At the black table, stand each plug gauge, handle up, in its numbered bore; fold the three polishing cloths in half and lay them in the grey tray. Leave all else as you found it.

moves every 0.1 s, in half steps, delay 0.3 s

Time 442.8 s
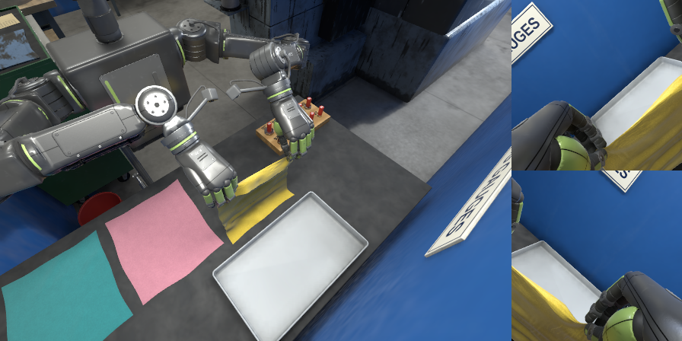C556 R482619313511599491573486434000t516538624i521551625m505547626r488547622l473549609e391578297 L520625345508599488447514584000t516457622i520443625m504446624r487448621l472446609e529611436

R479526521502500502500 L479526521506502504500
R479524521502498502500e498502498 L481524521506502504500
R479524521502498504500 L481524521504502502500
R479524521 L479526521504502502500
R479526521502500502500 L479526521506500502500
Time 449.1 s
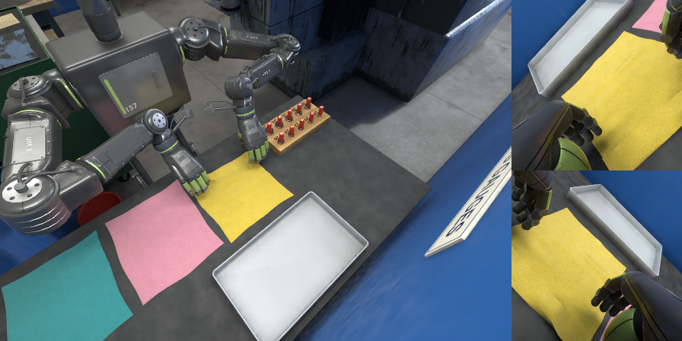C556 R453664348497600503576504435048t515515624i521578625m504578625r487579622l472580609e399599297 L493665377494599513453485587048t515484625i521421626m504421625r487421622l472419609e524622457

R525504463 L521508473492494496500
R519516469498502498500 L515518478492494494500
R515526476498504498500 L508526486492494494500
R508528486 L502526494494494496500e498508502
R502526498498502498500 L500522498494496498500
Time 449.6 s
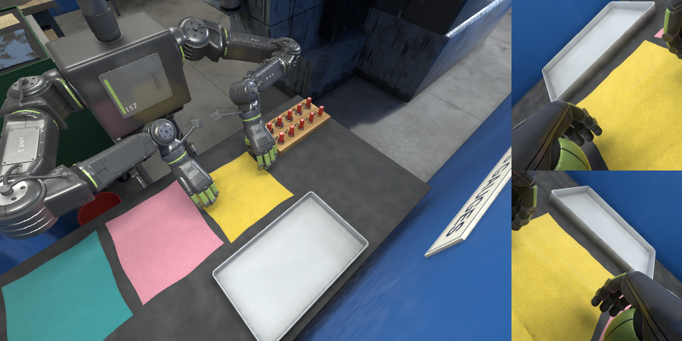C556 R461663337499600502574502432048t515515624i521578625m504578625r487579622l472580609e395598295 L499664369496600506448493585048t515484625i521421626m504421625r487421622l472419609e525623454

R498518502 L498514500496496498500
R498510502 L498508502
R496504500
L498500500
hold
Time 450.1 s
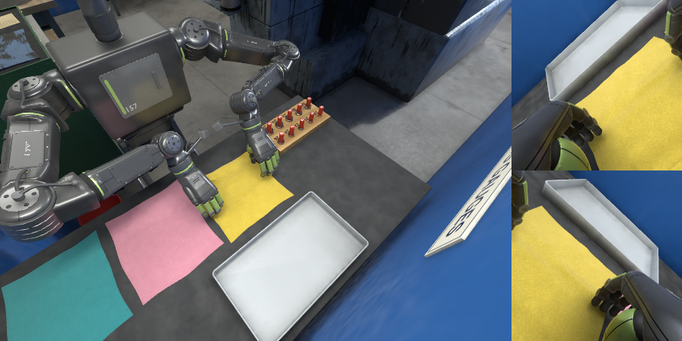C556 R463670334500600500572500431048t515515624i521578625m504578625r487579622l472580609e396602295 L501671367500600500444500583048t515484625i521421626m504421625r487421622l472419609e524626455

hold
R498500500
R498502500 L498500500
R498504500 L498504500
R498506500 L498506500
R498504500 L498504500
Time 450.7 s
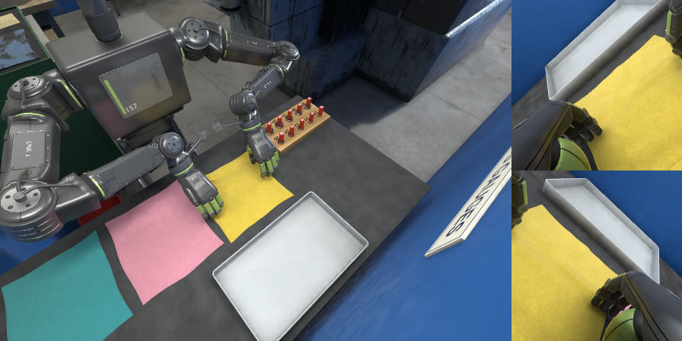C556 R463671334500600500572500431048t515515624i521578625m504578625r487579622l472580609e396603295 L501672367500600500444500583048t515484625i521421626m504421625r487421622l472419609e523627455

R498502500 L498502500
hold
hold
hold
R498500500 L496500500
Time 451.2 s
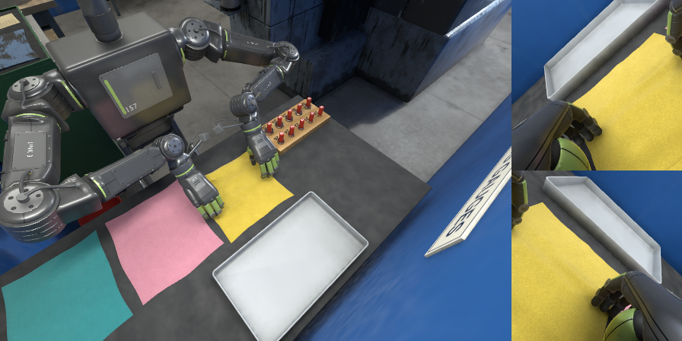C556 R463673334500600500572500431048t515515624i521578625m504578625r487579622l472580609e396604295 L501673367500600500444500583048t515484625i521421626m504421625r487421622l472419609e523627455

R498502500 L496504500
R498504500 L498506500
R498506500 L498506500
R498508500 L498508502
R496508500500500500500
R496506500
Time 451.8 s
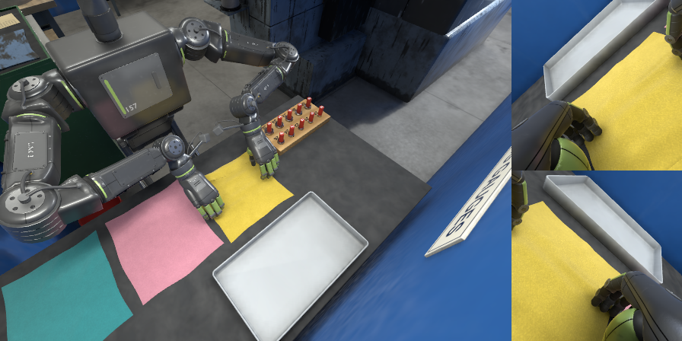C556 R464674334501600500572499431048t515515624i521578625m504578625r487579622l472580609e396604295 L501674366500600500444500583048t515485625i521422626m504422625r487421622l472419609e523628455

Ri500501500 L498506500
Li500501500
Rt500501500m500501501
Lm500500501
Ri499501500
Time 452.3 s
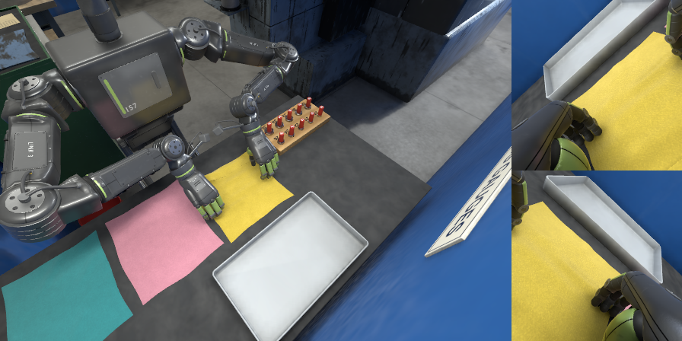C556 R464674334501600500572499431048t515515624i521578625m504578625r487579622l472580609e396604295 L501674366500600500444500583048t515485624i521422626m504422625r487421622l472419609e523628455

hold
Rt500505500i500495500m500495500r500495500l500496500 Lt500495500i500505500m500505500r500505500l500506500
L498506502500500500500
Rr500495500l500496500 Li500505500r500505500l500506500
Rt500501500i500495500m500499500r500495500l500495500 Lt500499500i500506500m501500500r500505500l500506500
Ri500495500m500500499r500495500 Lm500499500r500505500l500505500
Ri500495500m500500499r500495500l500495500 Li500506500r500505500l500505500
Ri500495500m500500501r500495500l501495500 Li500506500r500505500l500505500
R498504500i500495500m500501501r500495500l501495500 Li500507500r500505500l500505500
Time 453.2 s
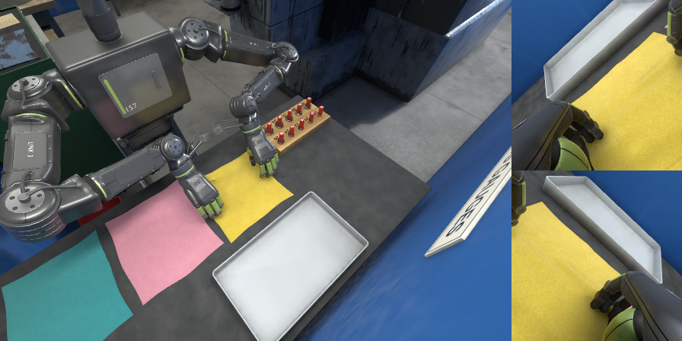C556 R464673334501600499572499431044t515515625i521572625m504577625r487572622l472574609e396604295 L501674366500600500444500583043t515485625i521429626m504424625r487428622l472428609e523628455

Ri500494500r500495500l500495500 Lt500498500i500503499r500503500l500502500
R496506502i500494500r500495500l500495500 Lt500490499i500506498m500502500l500499500
Ri500493499r500495500l500495500 L496506504t501483497i500509497m500505499
Rt500509499i500495498m500498500r500502500l500502500 Lt502479497i500510498m500506499
Rt501516498i500491497m500495499l500503500 Lt501483497i500507498m500507499r500501500l501501500
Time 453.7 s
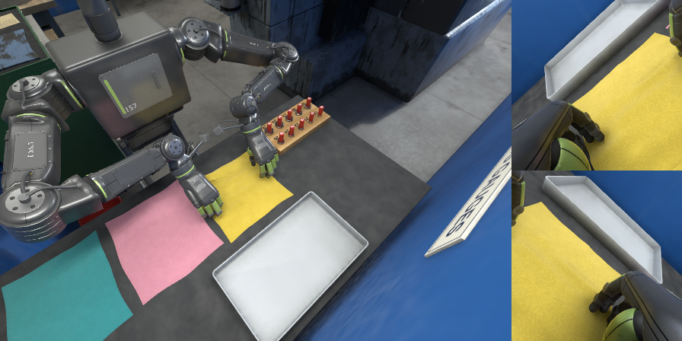C556 R464673333501600500572499431043t515514625i521568626m504577625r487564622l472566609e396604295 L501674366500600499444501583043t515486625i521432626m504424625r487435622l472434609e523628455

Rt501521496i499489497m500494499 Lt501490498i500506499m500507499r500503500l501503500
Rt501518496m500493499r500501500 L496506504t500494498i500505499m500508499r500504500l500504500
Rt501512497i500494499m500492499r500498500l500498500 Lt500495499m500508499r500504500l500504500
Rm500492499r500497500l500497500 Li500503500r500503500l500503500
Rt500503500i500496499m500492499r500496500l500496500 L494506504t500496500i500503500m500507500r500503500l500503500
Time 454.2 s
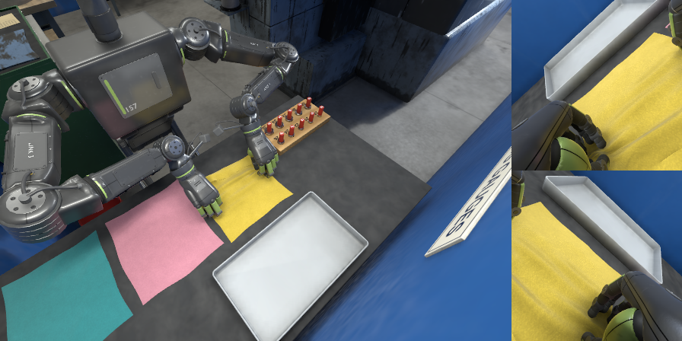C556 R464674333501600499572499431021t516530622i521557623m504576625r487565622l472567609e396604295 L502674366501600499444501583014t516465621i521444623m504427624r487437622l473435609e523628455

R498498500500500500500t499493504i500502503m500503501r500495500l500494500 L498498500500500500500t500496499i499504499m500507499r500503500l500503500
Rt499493504m500504501r500495500l500494500 Lt500495499i499505499r500503500l500503500
Rt499496503i500501502r500494500l500494500 Lt501494499i499506499m500506500r500503500l500503500
Rt500502501i500496500r500494500l500494500 Lt501494498r500503500
Rt500503500i500495500r500494500l500494500 Lt501493498i500507498m500503500r500503500l500503500
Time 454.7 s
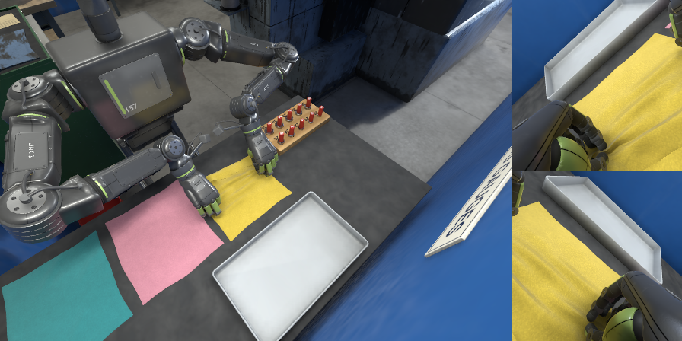C556 R464674333501600499572498431014t516534623i521554625m504572625r487559622l472561609e397604295 L502674366501600499444501583006t516462621i521447623m504435624r487442622l472440609e523628455

Rt500504500i500495499r500494500l500494500 Lt501491498i500508498m500503500r500503500l500503500
Rt500505500i500494498r500494500l501494500 Lr500503500l500503500
Rt500505500 Lt501491497i500509497m500503500r500503500l500503500
Rt500507499 Lt501490496i499510496m500503499r500503500l500503500
Rt500508499 Lt501489496
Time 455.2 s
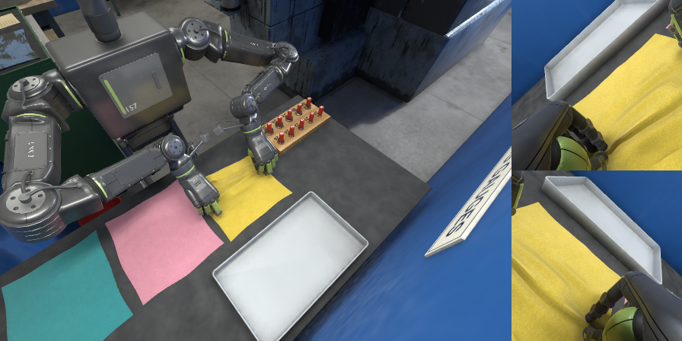C556 R464673333501600499572499431014t515534625i521550625m504575625r487550622l472552610e396604295 L502674366501600499444501583002t515462622i521448625m504441624r487446622l472444609e523628455

Rt500509497i500498499m500498499r500510500l500511500 Li499511497
Rt501515495i499494498m500496499l500510500 Lr500501500
Rt502519493i499492497m500494499r500507500 Lm501502500r500501500l501501500
Lt502489497i499511496m501503500r500502500l501502500
hold
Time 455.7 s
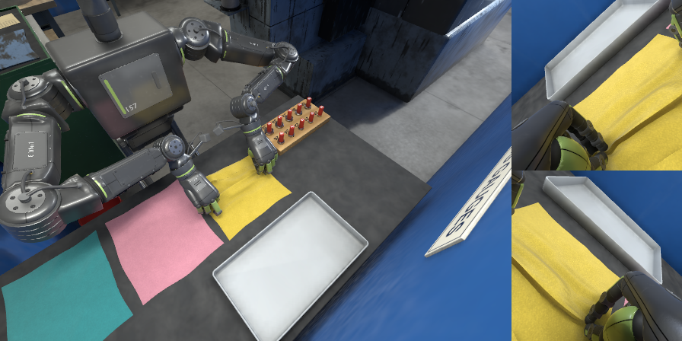C556 R464673333501600499572499431007t515539624i521548625m504574625r487552622l473554610e396604295 L502674366501600499444502583000t515461622i521449626m504443624r487450622l472448609e523628455

Ri499490496l500499500 Lt502487496i498511495m500503499r500502500l500502500
Rm500499500r500499500 Li498512495m500504499r500502500l500502500
hold
R498500500t504513495
R498502502
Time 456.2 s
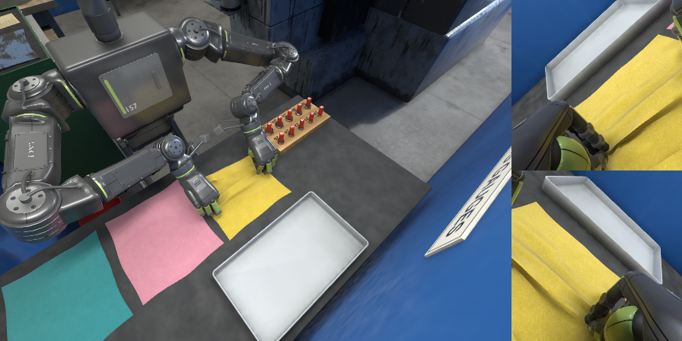C556 R464674333501600499572499431000t513544623i521549625m504569624r487556622l473558610e396604295 L502674366501600499444502583000t515460623i522449626m504444624r487452622l473450609e523628455

Rm500499500
R498504502t504514495 L496504502i496512495
hold
Rl500499500 Lt502488496
Ri498490496m500499500r500499500 L496506502
Li498513495
hold
Rt505514495m500498500
Rt506513495i500490496 Lt502487496m500504499
R496502500 L496504504t502487495i497513495
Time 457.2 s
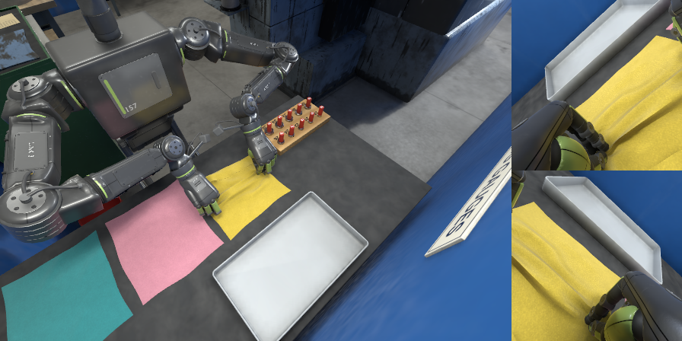C556 R464674333502600499572498431000t511545623i520548625m504569624r487555622l473556610e397605295 L502674366501600498444502583000t514459623i522449626m504445625r487453622l473451609e523628455

R496500502t506513495l500499500
R496498502r500499500 L496500504t503486495m500504498
R496492502 L496496504
R496488502 L498490502
R498482500 L498484502
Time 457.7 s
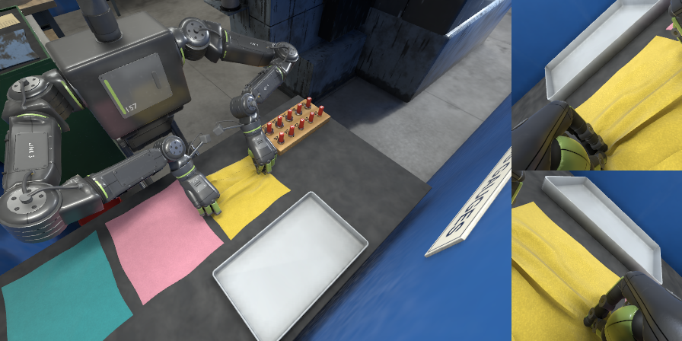C556 R464674333501600499572498431000t511549622i522546624m504568624r487554622l473556610e397605295 L502674366501600499444502583000t513460623i520449626m504445625r487453622l473451609e523628455

R498480500 L498480500
R498480500t505510496m500499500 L498480500
R498482500 L498480500t504487495
R498484500l500499500 L498482500
R498488500r500499500
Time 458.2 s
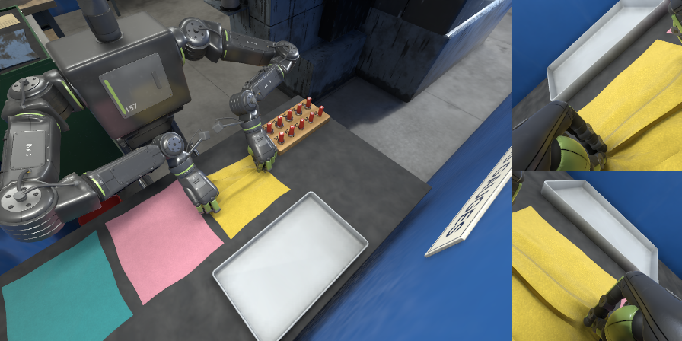C556 R464670333501600499572499431000t511550621i522546624m504567624r487553622l473555610e396603295 L502671366501600499444501583000t513459623i519449626m504445625r487453622l473451609e523627455

L496496500
hold
Rt505507497i498497498m500501500
Rt504502500i499501500m500502501
Rt504496501i500505501m500503500r500505500l499504500
R498502502t503483502i501516502m500504500r500513500l500509500
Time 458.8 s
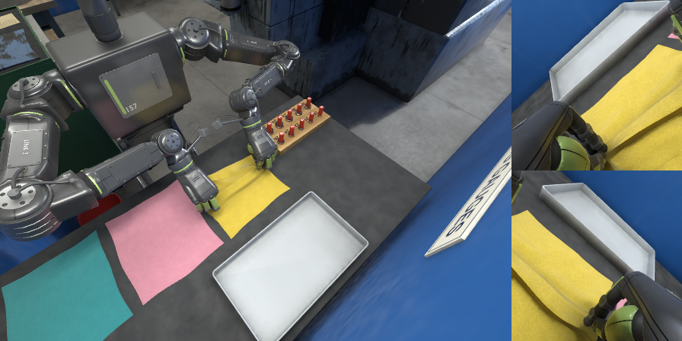C556 R464668333501600499572499431000t511549621i521546624m504566624r487552622l473555610e396601295 L501668366501600499444501583000t513459623i519449626m504445625r487453622l473451609e524626454

R498504502498498500500t504479502i502521502m500505501r500518500l500515500
R496506502498498502500t503476502i502519501r501512500l500514500
R496506504498498502500t501484501i500515500r500510500l501509500
R498506504498496502500r500505500l500507499
R498506502
R498506502498498500500l500503500
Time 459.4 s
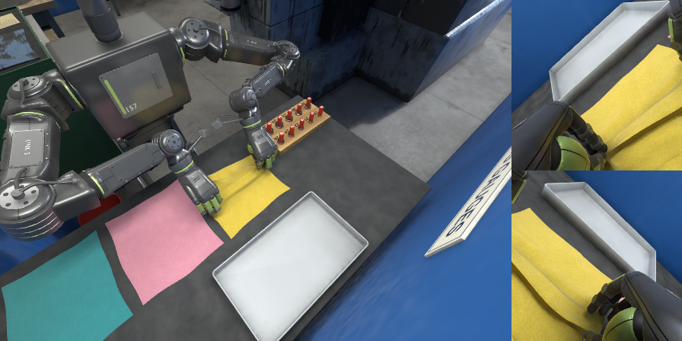C556 R464669334500600498573499431029t514526624i523567626m504572626r488569622l472570610e397601295 L501668366501600499444501583000t513459623i519449626m504445625r487453622l473451609e524626454

R496506502t501500500i499500499
R496504502498498500500
R498502502
R498504502
R498506500
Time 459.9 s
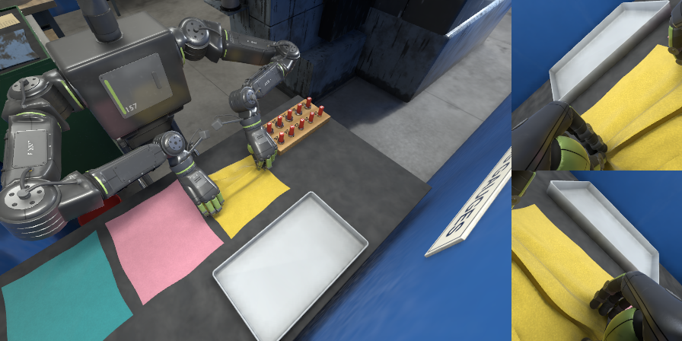C556 R464671334500600496574498433037t515520624i522573626m504573626r487574622l472576609e398602296 L501668366501600499444501583000t513459623i519449626m504445625r487453622l473451609e524626454

R498504500
R498504500
hold
R496500500
hold
